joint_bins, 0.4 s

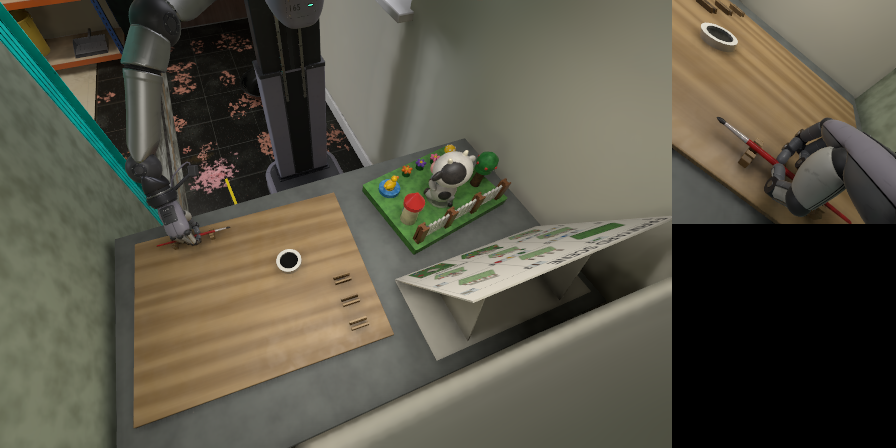R joints 95 44 4 52 55 -30 -82, 548 -439 19, 2 23 -97, 100 -9 0, 0, tips 15 30 90, 16 44 92, 5 38 54, -8 36 48. Torso joints 826. Base. Camera 1037 -269 702, -50 21 -84, 37 93 1

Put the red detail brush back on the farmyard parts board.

128 128 128 128 128 128 128 8 128 122 130 128 134 130 128 128 128 128 128 128 128 128 128 128
